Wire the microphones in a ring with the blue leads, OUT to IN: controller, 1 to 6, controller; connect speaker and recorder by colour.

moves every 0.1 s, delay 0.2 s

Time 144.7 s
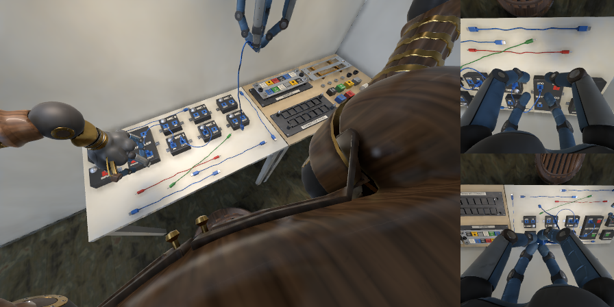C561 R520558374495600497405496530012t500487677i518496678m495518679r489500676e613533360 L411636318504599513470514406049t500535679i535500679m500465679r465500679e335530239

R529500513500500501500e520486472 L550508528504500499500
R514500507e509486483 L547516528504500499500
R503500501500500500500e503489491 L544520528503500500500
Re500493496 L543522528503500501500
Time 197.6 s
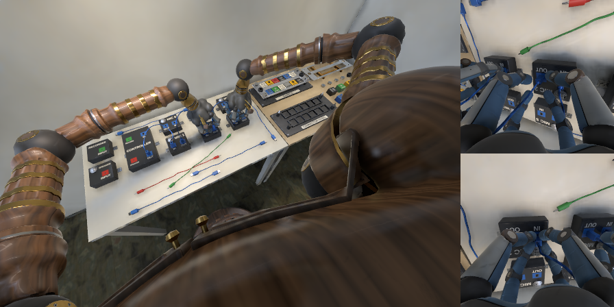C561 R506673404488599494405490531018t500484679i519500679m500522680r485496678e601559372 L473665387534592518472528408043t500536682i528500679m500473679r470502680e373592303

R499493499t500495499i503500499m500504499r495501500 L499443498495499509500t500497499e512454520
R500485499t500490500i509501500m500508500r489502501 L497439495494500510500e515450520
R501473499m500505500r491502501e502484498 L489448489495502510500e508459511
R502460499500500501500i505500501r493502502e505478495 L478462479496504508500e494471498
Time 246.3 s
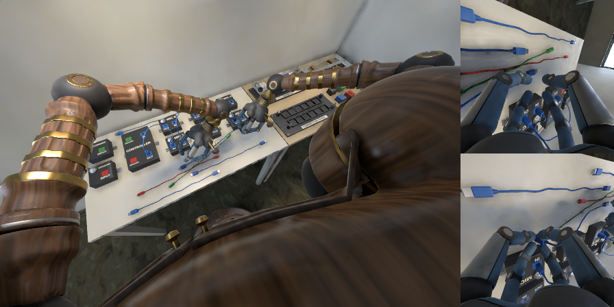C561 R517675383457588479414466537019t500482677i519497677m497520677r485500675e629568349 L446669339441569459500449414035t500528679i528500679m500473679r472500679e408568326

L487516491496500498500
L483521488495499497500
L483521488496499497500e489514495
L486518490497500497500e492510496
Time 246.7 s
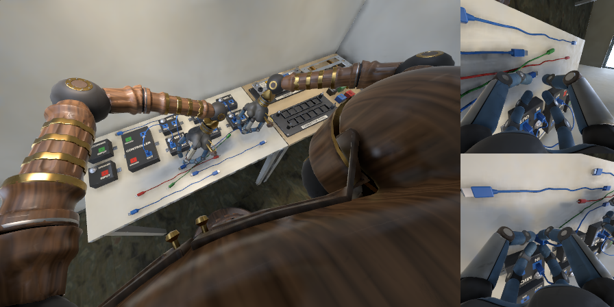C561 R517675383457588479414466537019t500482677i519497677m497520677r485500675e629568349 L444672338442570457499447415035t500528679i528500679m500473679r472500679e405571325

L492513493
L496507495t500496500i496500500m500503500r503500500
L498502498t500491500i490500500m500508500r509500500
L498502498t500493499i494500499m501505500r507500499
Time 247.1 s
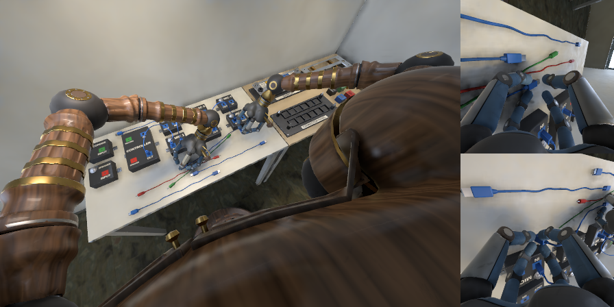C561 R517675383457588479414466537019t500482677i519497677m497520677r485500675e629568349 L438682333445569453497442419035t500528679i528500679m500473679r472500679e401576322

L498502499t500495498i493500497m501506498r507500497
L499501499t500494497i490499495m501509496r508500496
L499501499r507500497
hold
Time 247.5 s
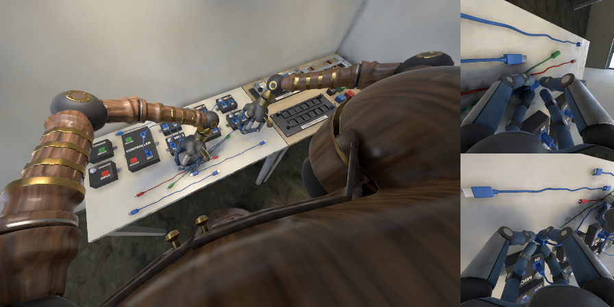C561 R517675384457588479414466537019t500482677i519497677m497520677r485500675e629568349 L437683333445569453497442419021t500520678i522502679m499479679r479500678e400577322

hold
L500498498
L500495498
L500491499
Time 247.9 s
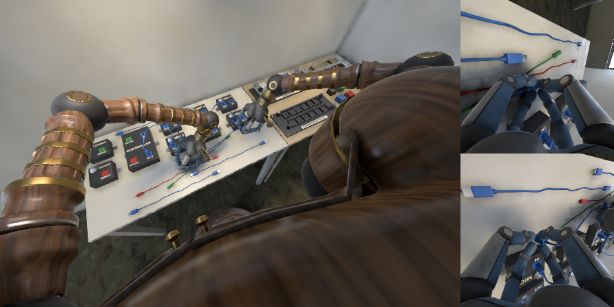C561 R517675383457588479414466537019t500482677i519497677m497520677r485500675e629568349 L437684333445569453497442419014t500515676i519504678m496482678r486500675e400577322

L500490499
L499492499
L499495499
hold
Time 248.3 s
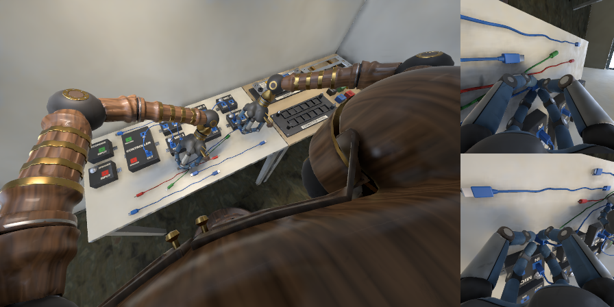C561 R517675383457588479414466537019t500482677i519497677m497520677r485500675e629568349 L437681333445569453497442418014t500515676i518504678m496482678r486500675e399575322

hold
L500500498
hold
hold
hold
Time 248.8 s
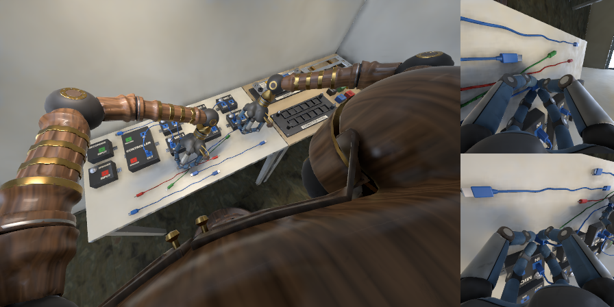C561 R517675383457588479414466537019t500482677i519497677m497520677r485500675e629568349 L437680333445569453497442418014t500515676i518504678m496482678r486500675e399575322

hold
R496497495500502500500 L499496497504499498500
R492495489500505501500 L497492496509498496500
R486493481501508502500 L494487493515496493500e467476487
R481491476502510502500 L493482490520494489500e454469479
R479490473502512502500 L492480488523493487500
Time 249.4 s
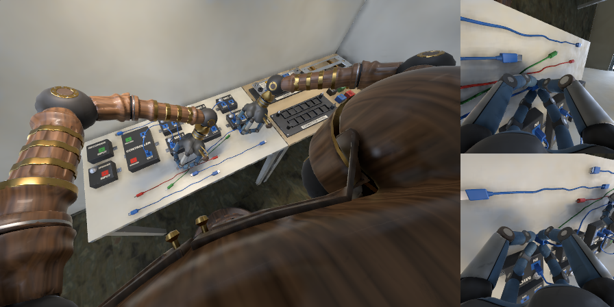C561 R516674381455587481415466540019t500482677i518497677m497520677r485500675e629567348 L437678332448574457497448415014t500515676i518504678m496482678r486500675e395572320

R478490471501513503500 L492480488523493486500
R477489471500513504500 L492479489523492485500
R476492472500513504500 L491483490523492484500
R472495476500513504500 L489488493522492483500
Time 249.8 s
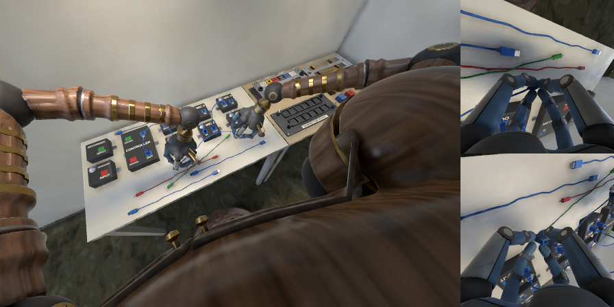C561 R507669371450586491425462554019t500482677i519497677m497520677r485500675e631562348 L435670329466592481499479402013t500515676i518504678m496482678r486500675e373558308

R466498480500513505500 L486494497521492483500e449502440
R460503486500512505500 L483502501520492482500e454507436
R457507492500511505500 L480509505519492482500e458520431
R456509494500511505500 L479513507519493482500
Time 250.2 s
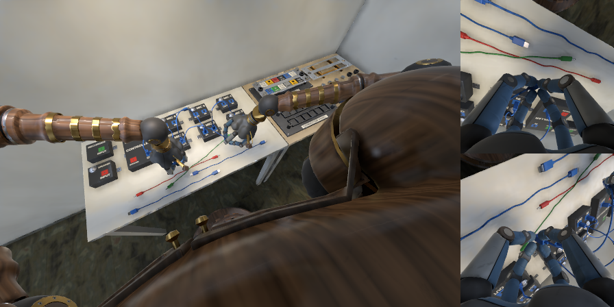C561 R494668361444583502439457567019t500482677i519497677m497520677r485500675e631575347 L431665328490599511510512401013t500515676i518504678m496482678r486500675e349555284

R456509495500511505500 L479513508518493482500
R456510494500511506500 L479513508518493482500e478547417
R456510495500511506500 L479514508518494482500
R458511496500510506500 L482515509516495483500
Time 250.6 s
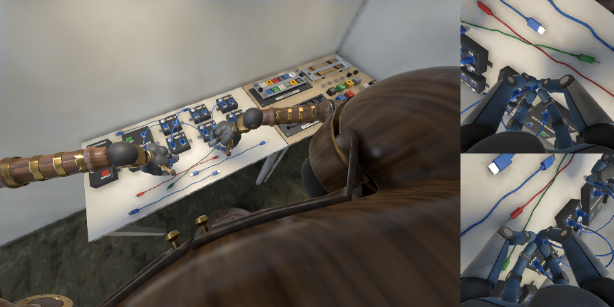C561 R478671359439579510453454575019t500482677i519497677m497520677r485500675e622604347 L425669331510593535525532409013t500515676i518504678m496482678r486500675e333569252

R464512498500508505500 L486515510512496486500
R474511499500505503500 L492515511508497490500
R485510501 L498513509
R493507501 L501508506
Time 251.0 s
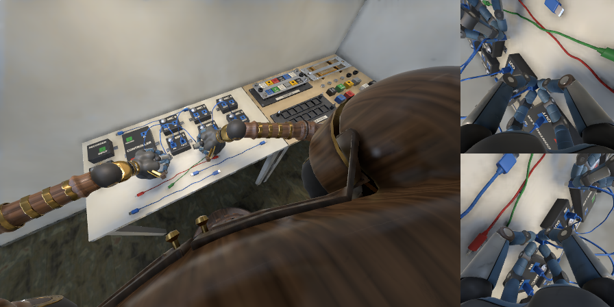C561 R457677358434573519470452582019t500482677i519497677m497520677r485500675e607629343 L417675338530575559544544422013t500515676i518504678m496482678r486500675e331587223

R498503501 L502504503501500500500
hold
hold
hold
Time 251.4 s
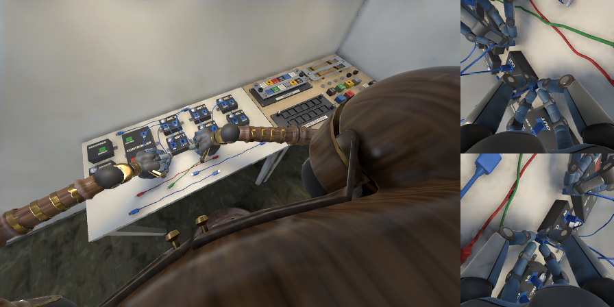C561 R452680359434573520472452583019t500482677i519497677m497520677r485500675e602633342 L417679341532571562547545424013t500515676i518504678m496482678r486500675e332593220

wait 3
L501499500
R501499500
hold
hold
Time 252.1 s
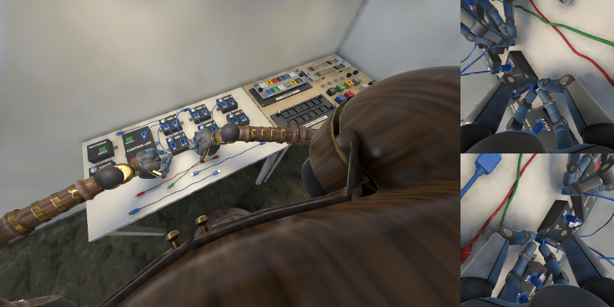C561 R452680359434573520472451583019t500482677i519497677m497520677r485500675e603633342 L417679341532571562547545424013t500515676i518504678m496482678r486500675e332594220

hold
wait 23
R498503500501500502500i496503498 L503503502501497502500r499500501
R495506501502499504500i497503499m503497499r499500501 L505506505502494503500t500501501i495496498m504505498
R494505502t500499501r498500501 L505504506502494503500t500502501i497496499m504503499r497500501
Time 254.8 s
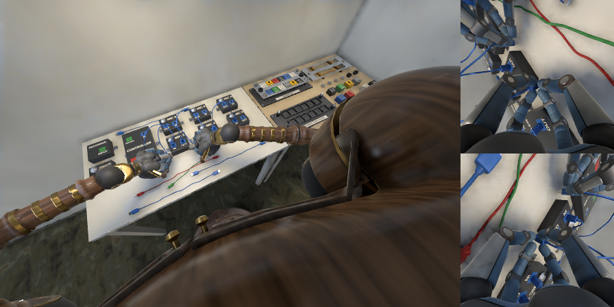C561 R452680359434572521472451583019t500482677i519497677m497520677r485500675e603633342 L417679341532571563547545425013t500515676i518504678m496482678r486500675e332594220

R495502502501499500500i498503499m503498499 L503501505500496503500t500505502i501497500m504499500r495500502
R496500501498499495500t500499501r498500501 L502500504494498504500t500506502i503497501m504497501r493500503
R497498501496500489500t500499500i499503499e477487531 L502498503488500505500i504496501m504496501e492473543
R497497501496500486500m503499500 L502498503485500505500i503496501m505497501
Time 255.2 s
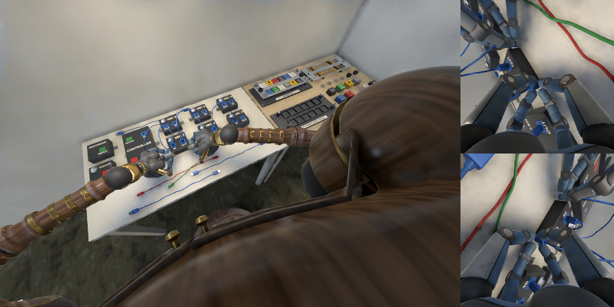C561 R449682360433571521472450582020t500481677i518497677m497520677r483500676e602635341 L418681344524573565551548428017t500518678i519504678m496481678r483500677e336605220

R497497501496500485500 L502497503486500504500i502496500e496464549
R497497500496500489500r499500500 L501496501490500503500m503499500
R498497499498500493500 L501497499495500502500
Lm503500500
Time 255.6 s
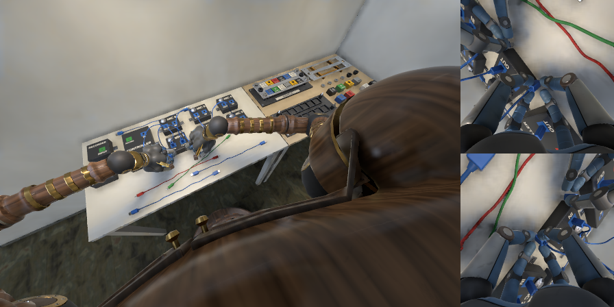C561 R449681360448584515463461585021t500480677i518496677m497521678r482500677e591629353 L418681344519585549548536420025t500522679i523501679m500477679r479500679e334593237

R500498499500500499500i500503500 Li499498500
Li498498500
Lm501502499
Li497499499
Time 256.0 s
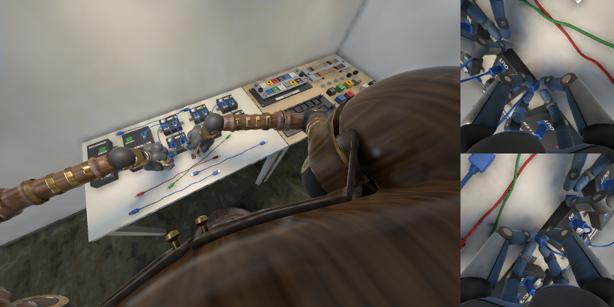C561 R449681360451586514461464585021t500480677i518497677m497521678r482500677e587627357 L418681344518587547548534419026t500522679i524499679m501476680r478500679e334590242

Lm501503499
Li497499499
Lm501503499
Li497499499m501503499
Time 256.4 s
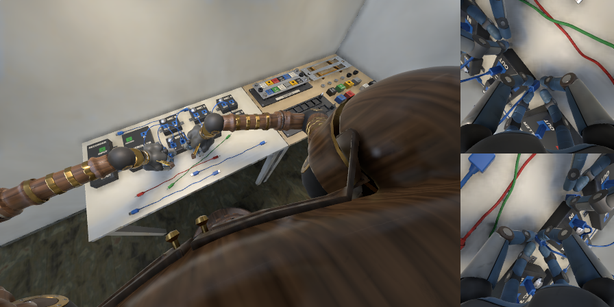C561 R449681360451586514461464585021t500480677i518497677m497521678r482500677e587627357 L418681344518587547548534419026t500522679i523500680m500476679r478500679e334590242

Lm501504499
Li497499498
Lm502504498
Li497498498
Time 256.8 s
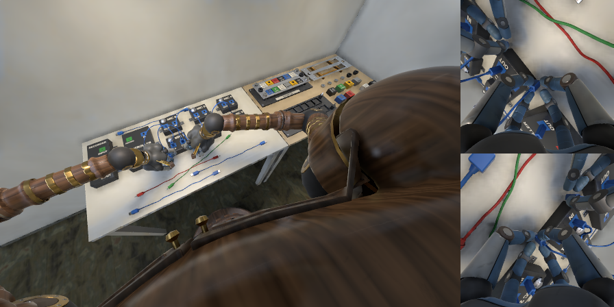C561 R449681360451586514461464585021t500480677i518497677m497521678r482500677e587627357 L418681344518587547548534419025t500522679i523500679m500477680r478500679e334590242

Li497498499
hold
hold
Li496497498
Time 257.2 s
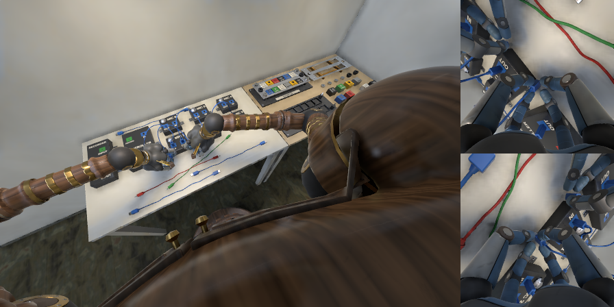C561 R449681360451586514461464585021t500480677i518497677m497521678r482500677e587627357 L418681344518587547548534419024t500522679i523501679m500478679r478500679e334590242

hold
hold
hold
hold
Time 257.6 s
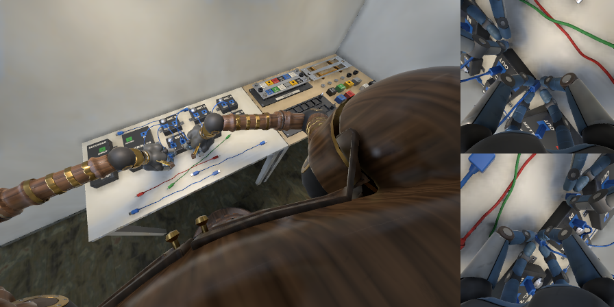C561 R449681360451586514461464585021t500480677i518497677m497521678r482500677e587627357 L418681344518587547548534419024t500522679i522501679m500478679r478500679e334590242

Lm503503498
hold
hold
hold
Li496497499
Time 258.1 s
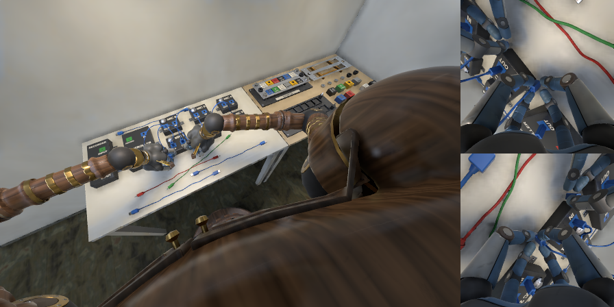C561 R449681360451586514461464585021t500480677i518497677m497521678r482500677e587627357 L418681344518587547548534419024t500522679i522501679m500478679r478500679e334590242

hold
Li496496499
R499500500 Lm504503499
R498500500
hold
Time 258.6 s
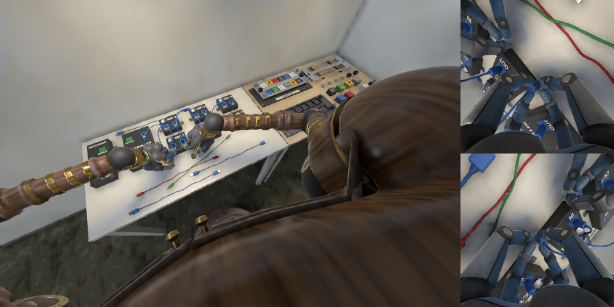C561 R449681360451586514461464585021t500480677i518497677m497521678r482500677e587627357 L418681344518587547548534419024t500522679i522500679m500478679r478500679e334590242

Li496497498
Lm503505498
Li496497497
hold
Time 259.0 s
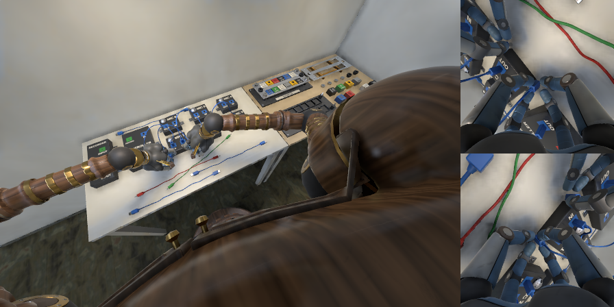C561 R448681360451586514461464585021t500480677i518497677m497521678r482500677e586627358 L418681344518587547548534419025t500522679i522500680m500477679r478500679e334590242

hold
hold
Lm503505498
hold
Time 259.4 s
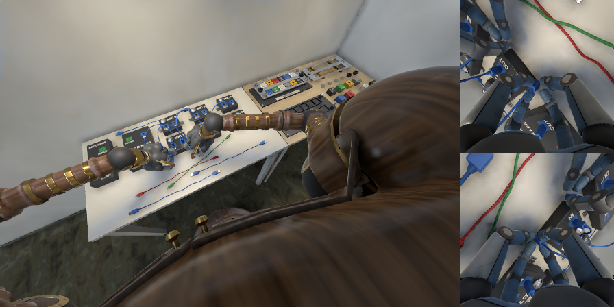C561 R448681360451586514461464585021t500480677i518497677m497521678r482500677e586627358 L418681344518587547548534419025t500522679i522500679m500477679r478500679e334590242

hold
Lm503505498
hold
hold
Li495498498m503506498
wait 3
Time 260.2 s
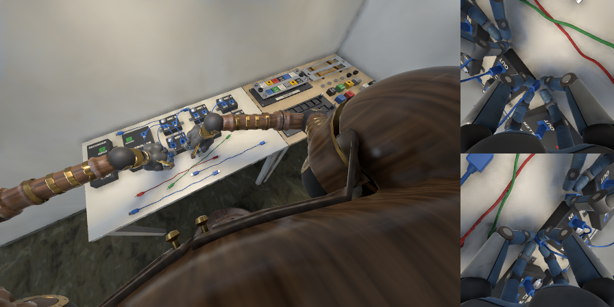C561 R448681360451586514461464585021t500480677i518497677m497521678r482500677e586627358 L418681344518587547548534419024t500522679i522500679m500478679r478500679e334590242

Li495496498
Lm503504497
hold
hold
R503493498t500501500i498503500m503497499r502500500 L501493496500501500500
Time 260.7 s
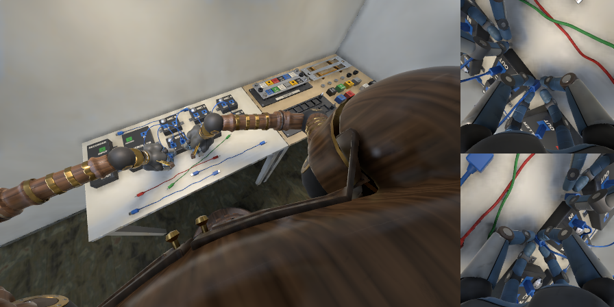C561 R448681360451586514461464585021t500480677i518497677m497521678r482500677e586627358 L418681344518587547548534419023t500522679i522501679m500479679r478500679e334590242

R507485496500499500500t500502499i496503499m503495498r503500499 L501485493t500497500i498497499m502502499r503500500
R513473494500498500500i495503498 L504474490500502501500t500495500i499499500m501500500r505500500
R518464493500497499500e513480508 L509465490500504501500t500495500i500499500m501500500e495471505
R524463496500496499500m503495497r501500499e520474508 L518463495499506501500t500499499i496499499m500503499r502500499
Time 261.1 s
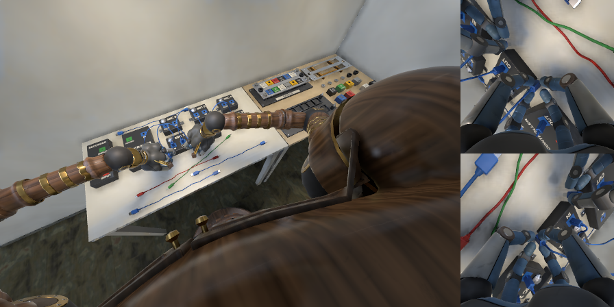C561 R450677359451586514460464585020t500481677i519497678m497521678r483500677e588625358 L418676342518587546547534418023t500520679i522501679m500478679r479500679e333587240

R530467502500495500500r501500499e528472503 L527468502499507501500t500498497i492499496m500508496r505500496
R538477510500494500500e538472494 L537478511500508501500
R543486517500494499500m503495498e546474486 L544487518500508501500
R547493521500494500500e548473479 L548492522500507501500i494498497
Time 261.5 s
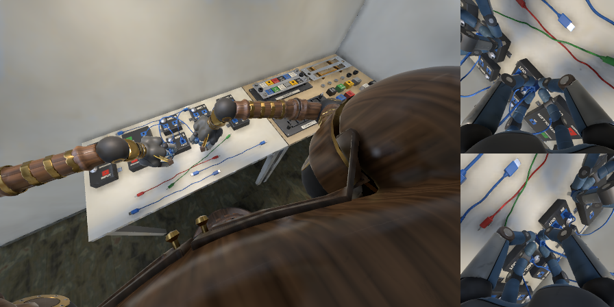C561 R462661359451586511455464582019t500482676i518497677m497520677r485500675e597615360 L427661341521587544538534414017t500516677i520502678m498479678r485500677e332575247

R549496523500494500500e547474475 L550495523500507500500
R550497523500494500500e542473474 L550496523500508500500
R549496523500494500500e537474474 L549496523501508500500
R549496523500494499500e533478474 L549497523501507500500
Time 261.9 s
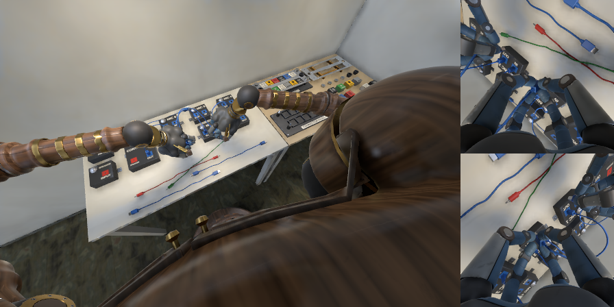C561 R482659368450587507448464577019t500482676i518497677m497520678r485500675e618604350 L449659351525588541528534410016t500516676i520502678m497480678r485501676e341575269

R549496522500494499500e528481474 L549497523501507500500
R548497523500494500500e525483475 L549496523501508500500
R548497523500494500500e521487476 L549495523501508500500
R548497522500494500500e517490478 L549496523501507500500
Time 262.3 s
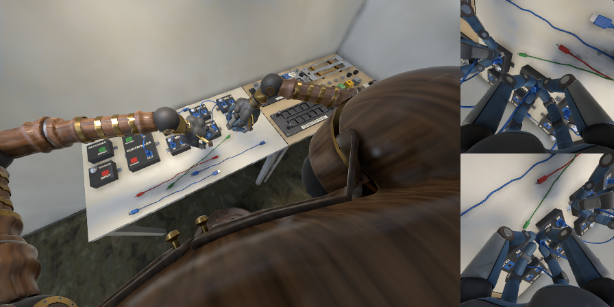C561 R504657379450587502441464572019t500482676i518497677m497520678r485500675e634594338 L471658362529588538517535408016t500516676i520502678m497480678r485501676e355576291

R548496523501494500500e514490481 L549496524502507500500
R546497525501494500500e509494487 L547497525502508500500
R544499527501494500500e505497492 L543499527502508500500
R538502532501494500500 L537502533502508500500
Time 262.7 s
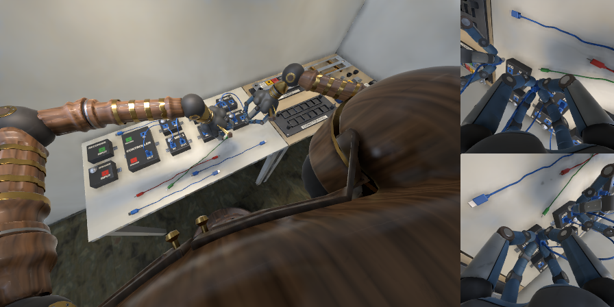C561 R525656389449586498435463566019t500482676i518497677m497520678r485500675e642588327 L493656373533588535506536407016t500516676i520502678m497480677r485501676e372575307

R532505538500494500500 L531505540502508499500e537506519
R526509544500494500500 L524508545502508499500e535507516
R521511547501494500500 L519510548502508499500e536511514
R516512541501495499500 L514511543502507499500e533513511
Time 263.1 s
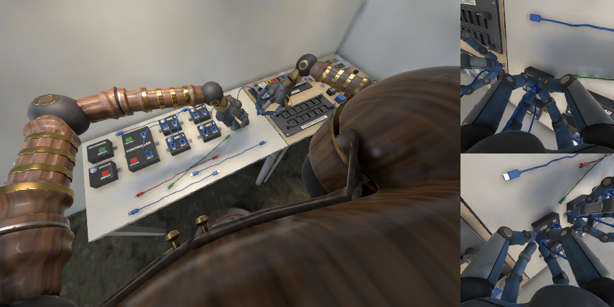C561 R540657403448585494430462560019t500482676i518497677m497520678r485500675e642588326 L507658387536587533495537407016t500516676i520502678m497480677r485501676e390576318

R511512534501496499500 L508511535502505500500e528512508
R505510523 L502509523502503500500e520512505
R500508512501499499500 L499507514e512509502
R498504505 L497505506
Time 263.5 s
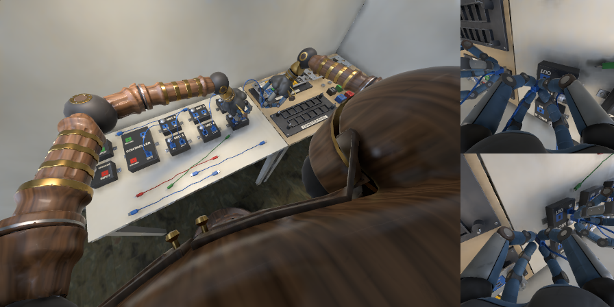C561 R548663422448585489425461554019t500482676i518497677m497520678r485500675e634590336 L515663406540587529485538409016t500516676i520502678m497480677r485501676e404580323

R498502501 L497502501502500500500
L498500499
hold
hold
